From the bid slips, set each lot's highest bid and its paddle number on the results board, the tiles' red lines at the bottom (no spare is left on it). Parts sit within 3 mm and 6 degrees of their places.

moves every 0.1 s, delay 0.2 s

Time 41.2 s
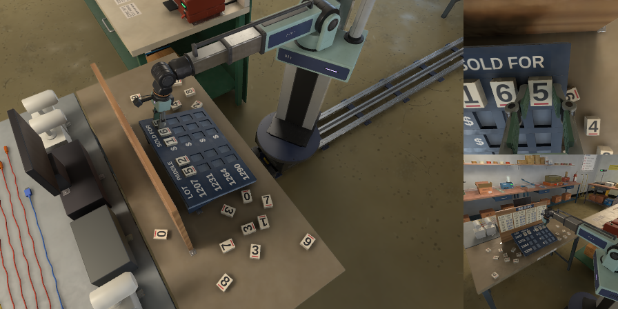C558 R423746442475595484447500585039e459692464

R502493502
R504488506
R507487518500500499500
R509491531501500498507
R510499544503500496500
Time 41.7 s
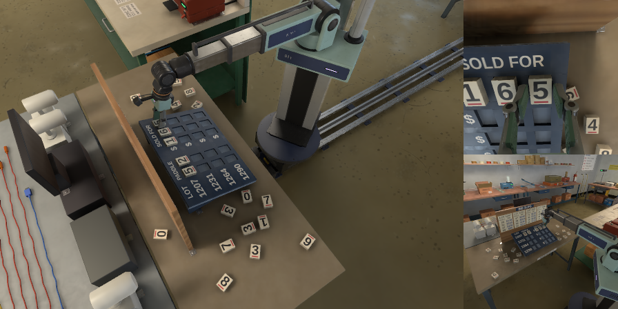C558 R423744443475595484447500585039e459691465

R510507554505500494500
R510513558506501492500
R509518560506501490500
R509522559506501489500
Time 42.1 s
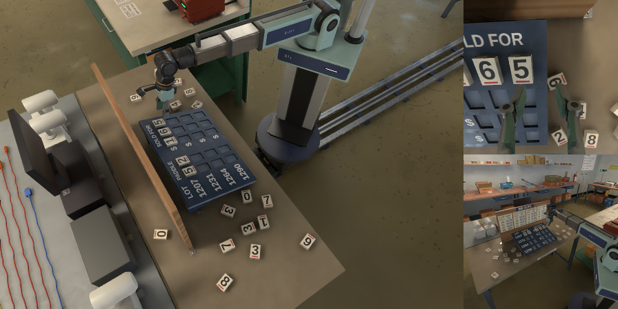C558 R426743455478597486447500585046e461689475

R509526557506501489500
R508530551507501490500
R507532542507500491500
R505529528506500492500
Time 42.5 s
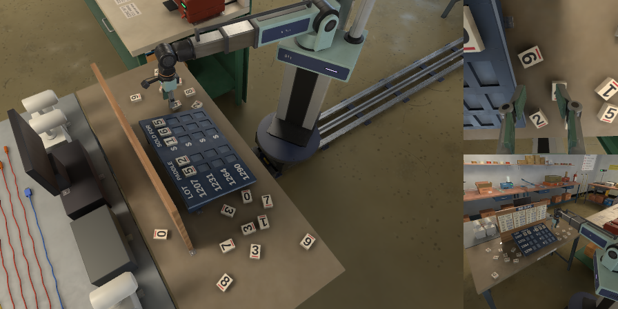C558 R430751477491599494448501586046e458695491

R502522516
R501514506502500497500
hold
hold
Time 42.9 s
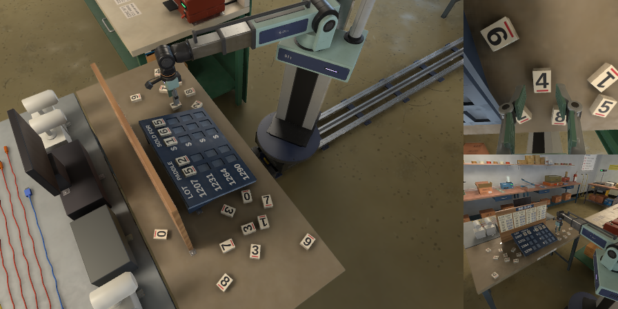C558 R432760486499600499448500586046e455702495

hold
hold
R500510500
R500519500
R500524500501501499500
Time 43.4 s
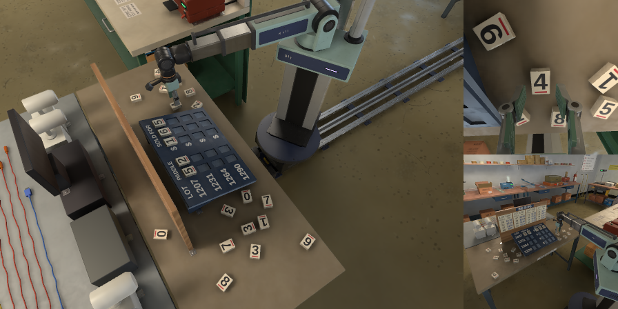C558 R432761486500600500448500586046e455703495

R500521500
R500513500
R500507500500500500500
hold
